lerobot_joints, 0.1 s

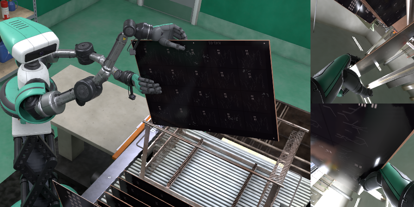R joints 123 26 -35 42 28 -74 -85, 581 -437 789, 62 -78 -9, 77 63 -10, 0, tips 16 36 123, 20 47 123, 5 46 123, -12 46 122, -27 49 109. L joints 104 -20 -85 50 -42 -16 44, 532 -369 562, 88 -34 34, 41 90 -13, 96, tips 15 7 123, 21 -106 124, 4 -106 125, -13 -107 122, -28 -104 102. Torso joints 441. Camera 43 -1737 1606, 26 74 -62, 96 -25 10
{"right_j1.pos": 122.7, "right_j2.pos": 26.3, "right_j3.pos": -35.1, "right_j4.pos": 41.9, "right_j5.pos": 28.1, "right_j6.pos": -74.1, "right_j7.pos": -84.6, "right_grip.pos": 0, "right_thumb_x.pos": 16.1, "right_thumb_y.pos": 36.4, "right_thumb_z.pos": 123.1, "right_index_x.pos": 20.4, "right_index_y.pos": 47.0, "right_index_z.pos": 123.1, "right_middle_x.pos": 5.2, "right_middle_y.pos": 46.3, "right_middle_z.pos": 123.4, "right_ring_x.pos": -12.3, "right_ring_y.pos": 46.0, "right_ring_z.pos": 121.8, "right_little_x.pos": -27.2, "right_little_y.pos": 49.2, "right_little_z.pos": 109.2, "left_j1.pos": 104.3, "left_j2.pos": -19.7, "left_j3.pos": -85.5, "left_j4.pos": 50.3, "left_j5.pos": -41.9, "left_j6.pos": -16.0, "left_j7.pos": 43.8, "left_grip.pos": 100, "left_thumb_x.pos": 15.1, "left_thumb_y.pos": 7.1, "left_thumb_z.pos": 123.2, "left_index_x.pos": 21.1, "left_index_y.pos": -105.7, "left_index_z.pos": 124.2, "left_middle_x.pos": 4.0, "left_middle_y.pos": -106.2, "left_middle_z.pos": 125.3, "left_ring_x.pos": -12.5, "left_ring_y.pos": -106.9, "left_ring_z.pos": 121.5, "left_little_x.pos": -28.2, "left_little_y.pos": -104.4, "left_little_z.pos": 102.2, "t1.pos": 441.0}

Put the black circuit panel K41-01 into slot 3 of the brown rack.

{"right_j1.pos": 120.6, "right_j2.pos": 27.2, "right_j3.pos": -34.6, "right_j4.pos": 42.0, "right_j5.pos": 28.6, "right_j6.pos": -72.9, "right_j7.pos": -85.1, "right_grip.pos": 0, "right_thumb_x.pos": 14.8, "right_thumb_y.pos": 68.5, "right_thumb_z.pos": 107.0, "right_index_x.pos": 18.8, "right_index_y.pos": 24.3, "right_index_z.pos": 108.3, "right_middle_x.pos": 5.2, "right_middle_y.pos": 35.3, "right_middle_z.pos": 116.3, "right_ring_x.pos": -12.1, "right_ring_y.pos": 45.2, "right_ring_z.pos": 121.4, "right_little_x.pos": -27.1, "right_little_y.pos": 49.2, "right_little_z.pos": 109.2, "left_j1.pos": 102.6, "left_j2.pos": -21.5, "left_j3.pos": -84.9, "left_j4.pos": 47.4, "left_j5.pos": -43.5, "left_j6.pos": -14.3, "left_j7.pos": 44.4, "left_grip.pos": 100, "left_thumb_x.pos": 14.8, "left_thumb_y.pos": 7.0, "left_thumb_z.pos": 123.2, "left_index_x.pos": 21.1, "left_index_y.pos": -105.7, "left_index_z.pos": 124.2, "left_middle_x.pos": 4.0, "left_middle_y.pos": -106.2, "left_middle_z.pos": 125.3, "left_ring_x.pos": -12.5, "left_ring_y.pos": -106.9, "left_ring_z.pos": 121.5, "left_little_x.pos": -28.1, "left_little_y.pos": -104.4, "left_little_z.pos": 102.2, "t1.pos": 441.1}
